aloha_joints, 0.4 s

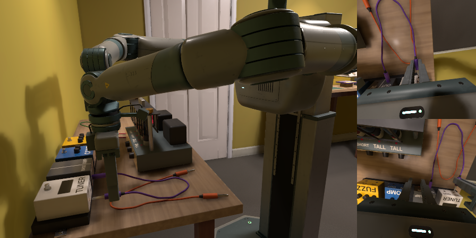R joints 97 23 -101 88 96 -82 78, 654 -93 101, 0 0 -100, 24 97 0, 30. L joints 93 19 -104 80 95 -78 46, 685 84 50, 0 0 -100, 24 97 0, 13. Torso joints 651. Base. Camera 797 628 377, -46 -85 -26, -87 49 -3
[1.624, 0.335, -1.815, 1.390, 1.658, -1.358, 0.802, 0.10, 1.685, 0.407, -1.760, 1.541, 1.682, -1.427, 1.358, 0.23, 0.651, 0.000, 0.000, 0.000]

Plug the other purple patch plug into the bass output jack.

[1.617, 0.313, -1.808, 1.335, 1.663, -1.365, 0.770, 0.00, 1.685, 0.407, -1.760, 1.542, 1.682, -1.427, 1.358, 0.23, 0.651, 0.000, 0.000, 0.000]
